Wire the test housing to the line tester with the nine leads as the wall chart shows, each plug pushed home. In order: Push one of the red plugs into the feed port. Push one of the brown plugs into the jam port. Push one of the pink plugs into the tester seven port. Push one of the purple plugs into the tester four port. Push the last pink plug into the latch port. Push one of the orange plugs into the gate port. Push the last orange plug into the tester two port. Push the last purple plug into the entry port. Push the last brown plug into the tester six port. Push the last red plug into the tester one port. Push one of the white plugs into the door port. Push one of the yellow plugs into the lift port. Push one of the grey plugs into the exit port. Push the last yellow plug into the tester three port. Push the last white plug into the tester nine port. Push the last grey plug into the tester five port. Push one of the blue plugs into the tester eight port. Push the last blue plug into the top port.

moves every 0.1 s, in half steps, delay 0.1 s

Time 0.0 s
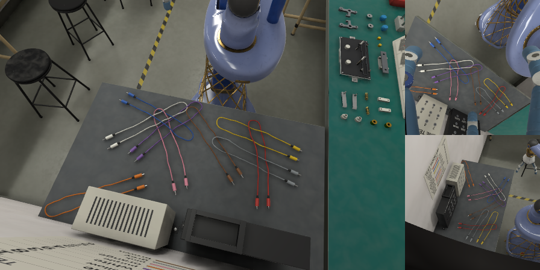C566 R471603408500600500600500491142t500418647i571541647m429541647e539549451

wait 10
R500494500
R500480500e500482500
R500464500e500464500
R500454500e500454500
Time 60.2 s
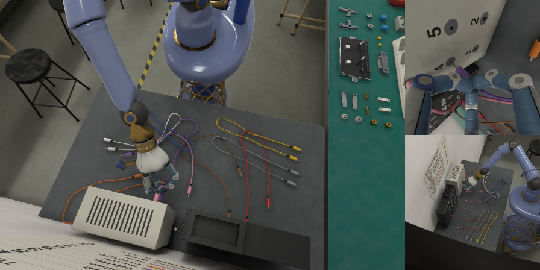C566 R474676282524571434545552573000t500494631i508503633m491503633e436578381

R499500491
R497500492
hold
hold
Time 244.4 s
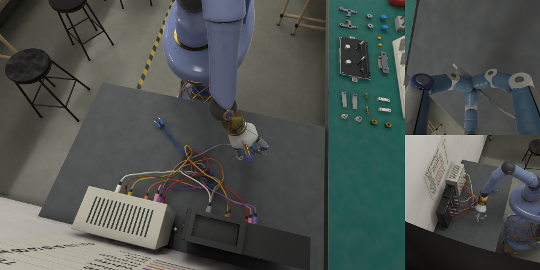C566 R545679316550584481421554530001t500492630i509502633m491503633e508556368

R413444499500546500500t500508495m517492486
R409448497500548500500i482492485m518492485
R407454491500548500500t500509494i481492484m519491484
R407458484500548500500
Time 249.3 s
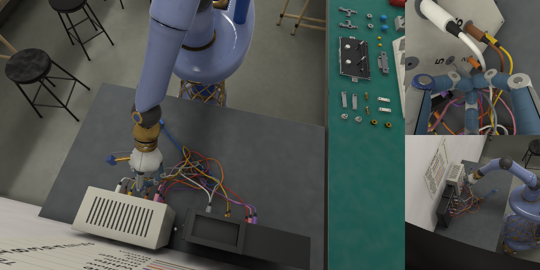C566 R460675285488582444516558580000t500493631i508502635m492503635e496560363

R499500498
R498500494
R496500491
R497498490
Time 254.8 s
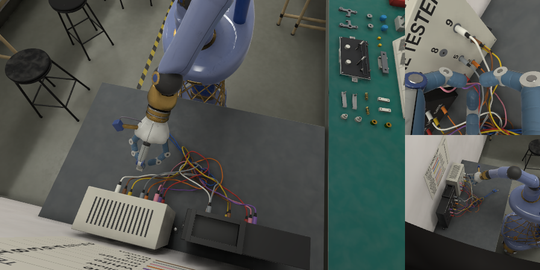C566 R462657298467570437509569572019t500483632i517509632m486508632e522554376

R503516545527518527500t500499501i499500501m498501501e565528512
R502522543529518523500
R503528542530516520500
R505532544532516516500
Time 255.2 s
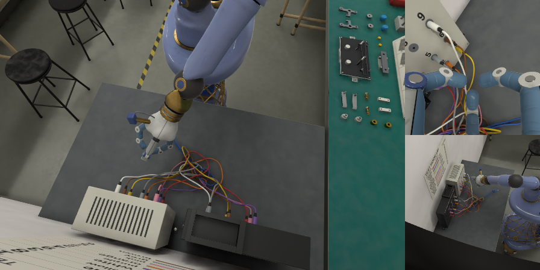C566 R462661308447573457507554584019t500483632i515509632m485508632e535559378

R503534545534516512500
R503536545536516508500
R502534543535516504500e450498469
R502532543534514500500e445498468
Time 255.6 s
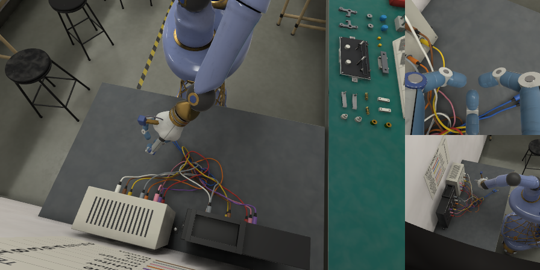C566 R463669318438576482514533593019t500482632i515509632m485508632e531560375

R502530543534514495500e448502469
R502528543534514492500e448504469
R502526543532514489500e442504471
R500526544529514486500e437504472
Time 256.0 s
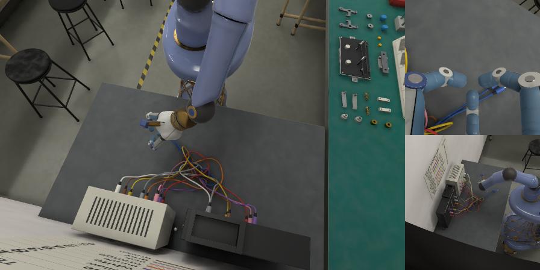C566 R463675328439579507524509597019t500482632i515509632m485509632e521560369

R501528546528512484500e435506476
R500528544526512481500e434508477
R500526544522512479500e430506482
R499526543519512479500e429508485
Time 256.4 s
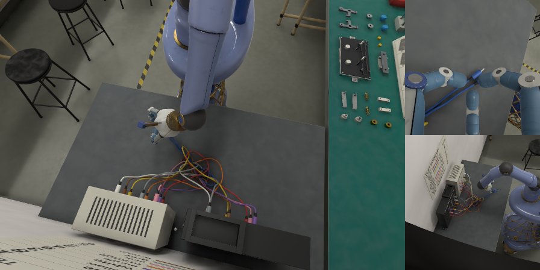C566 R464681338450582528532487594019t500482632i515509632m485509632e508561363

R499534536516510481500e437516482
R500544527511508485500e445524478
R499548516506504491500e456528477
R500542507501502494500e470526480
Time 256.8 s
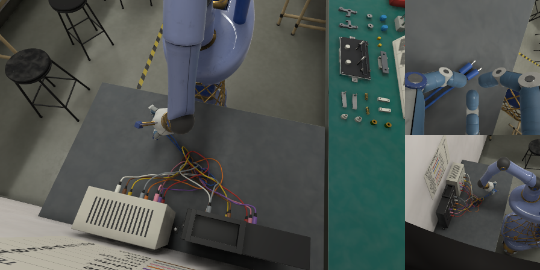C566 R464689346462584539535474590019t500482632i515509632m485509632e495564359

R501526502e483516487
hold
R498500501
hold
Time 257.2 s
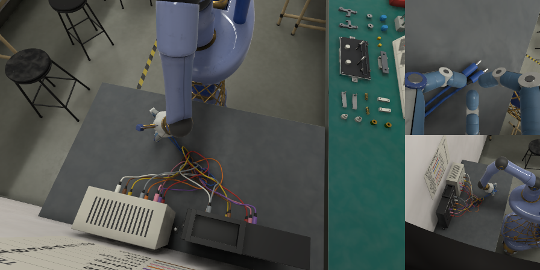C566 R464694346464585539535473590019t500482632i515509632m485509632e491568357

hold
hold
R499500498502506499500t500501500i499499500m501500500
R498504497503516498500t500503499i496498498m504498498e468512496
R496508495502522496500t500501500i499500500m501500500e449518495
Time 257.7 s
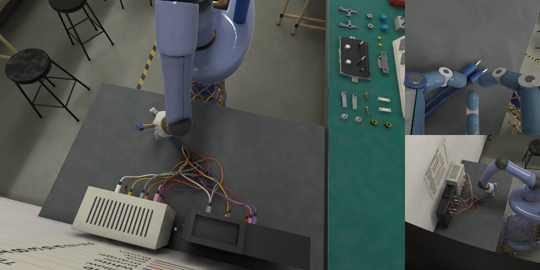C566 R464694346465585540537473589019t500482632i515509632m485509632e490568357

R496508495504526495500t500502499i497498498m503498498e445520496
R498506494504524495500t500500501i500500501m500500501e452520495
R496508495502520496500t500501499i499499499m502499499
R498510497500518497500t500500501i501500502m499500502e468518496
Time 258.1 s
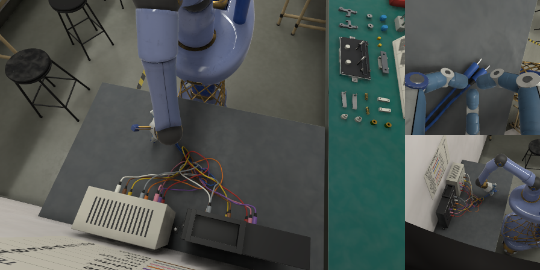C566 R464696345475584548551469581013t500485632i512507631m488507631e479572356

R499512498500516497500i501500501m499500501e466518498
R496510498500512497500e472516498
R497510500e480514500
R500510500e484512499
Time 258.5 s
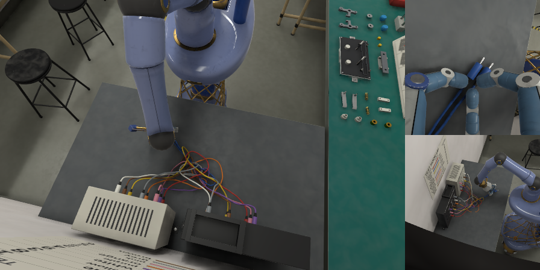C566 R463698345483584551559468574014t500485633i513507632m487507633e473576355

R500510500500500500500e486510498
R500510500e490510497
R500510500
R500498500t500505500i496498500m504498500
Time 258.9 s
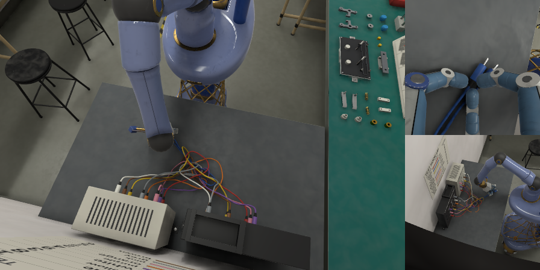C566 R463700344483584551559468574014t500485632i513507633m487507633e470578355

R501498502
Ri496498500m504498500
Rt500504500i496498500m505497500
Rt500504500i496498500
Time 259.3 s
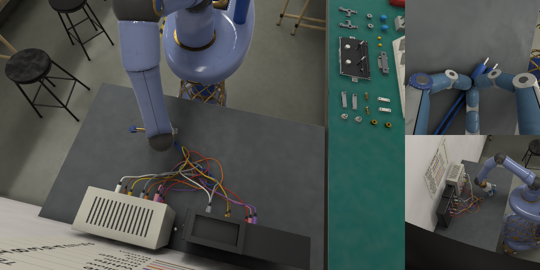C566 R463700345483584551559468574006t500490632i510505633m490506633e470578355

Rt500499500i496497500m500500499
Ri495497500
hold
Ri495497499e491502501
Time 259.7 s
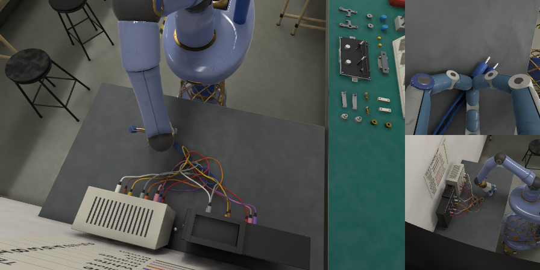C566 R463700345483584551559468574002t500490633i506503633m492505633e470578355

Rt500501499i498499498m501499499
Rt500504498i496498496m504498498e487504502
R500496500500500503500t500505500i496498499m504498500
R500488500498500504500t500505500
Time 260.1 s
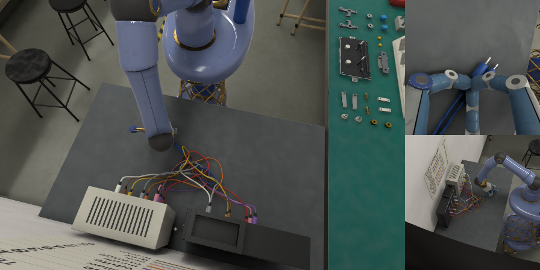C566 R463700345483584551559467574001t500490632i504502633m491505632e468579355

R500482500496500508500t500505500m504498500
R500482500495500511500t500506499m505497499
R500488500t500507499m506497499
Rt500503498i498499497m502499498
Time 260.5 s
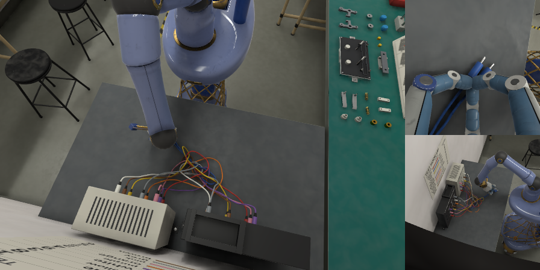C566 R463697345478585549561473574000t500492635i505503636m492504634e471575356

R500500500500500500500t500504497i498498496m503498497
Rt500502497i498498496m503498497
Rt500504497i496497496m505497497
Rt500504497i495497496m505496497
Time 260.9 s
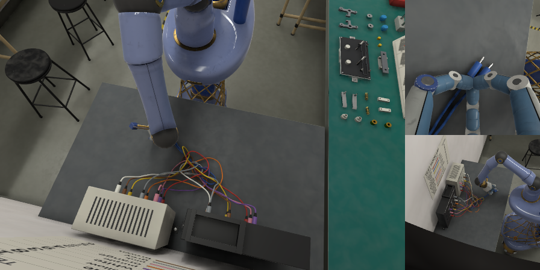C566 R463697345478585549561473574000t500493634i506504635m493504634e471575357

R498498501500498500500t500504497i495497496
R495498506500492500500t500500497i499499496m502498497
R489500515500486500500t500493498i505502497m496502498
R482500523501478502500t500489500i510505499m492505499
R479500525501472502500t500490500i509505500m492505500
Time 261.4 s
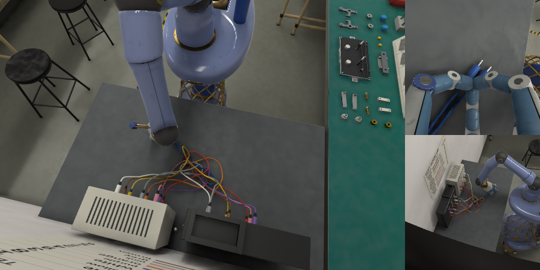C566 R461697347474584547555473579004t500489632i508505632m492504632e472573357

R478500528501470502500
R477498529501468502500t500498499
R475498530501468502500t500501500i501500500
R477500529501470502500t500501500
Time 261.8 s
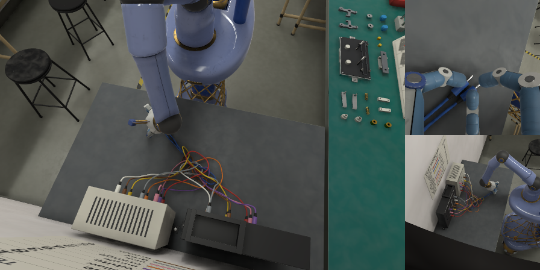C566 R457697352464584541539473588020t500482633i515509633m485509633e473570359

R480500524501476502500
R484498519501482502500
R491498509500490500500
R497500502500496500500
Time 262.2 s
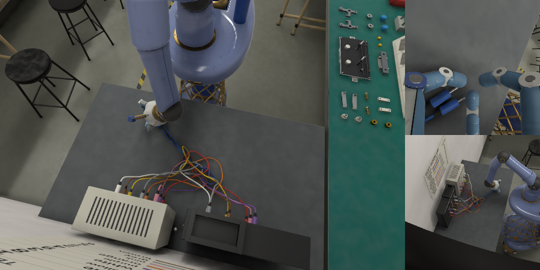C566 R452697357457583535522472593020t500482633i516509633m485509633e475568360

hold
hold
hold
R500504500
R500508500
